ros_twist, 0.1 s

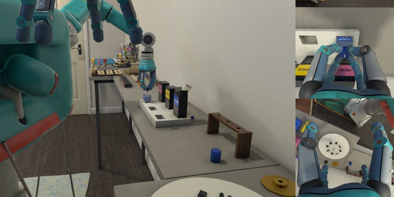R 294 -141 324, 0 0 -100, 0 100 0, 126, tips 0 -73 123, 72 0 123, 0 72 123, -72 0 123. L 264 635 98, 0 -1 -100, -92 40 -1, 16, tips 0 14 123, 14 0 123, 0 -15 123, -15 0 123. Base. Camera 424 -423 321, -14 96 -25, 99 15 1

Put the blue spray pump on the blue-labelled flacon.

right_twist: {linear: {x: 0.000, y: 0.000, z: 0.000}, angular: {x: 0.00, y: 0.00, z: 0.00}}
right_gripper: {position: 0.126}
right_thumb: {thumb_x: 0.000, thumb_y: 0.000, thumb_z: 0.000}
right_index: {index_x: 0.000, index_y: 0.000, index_z: 0.000}
right_middle: {middle_x: 0.000, middle_y: 0.000, middle_z: 0.000}
right_ring: {ring_x: 0.000, ring_y: 0.000, ring_z: 0.000}
left_twist: {linear: {x: 0.001, y: 0.010, z: -0.030}, angular: {x: 0.00, y: 0.00, z: 0.00}}
left_gripper: {position: 0.001}
left_thumb: {thumb_x: 0.000, thumb_y: 0.000, thumb_z: 0.000}
left_index: {index_x: 0.000, index_y: 0.000, index_z: 0.000}
left_middle: {middle_x: 0.000, middle_y: 0.018, middle_z: -0.019}
left_ring: {ring_x: 0.000, ring_y: 0.000, ring_z: 0.000}
cmd_vel: {linear: {x: 0.000, y: 0.000}, angular: {z: 0.00}}
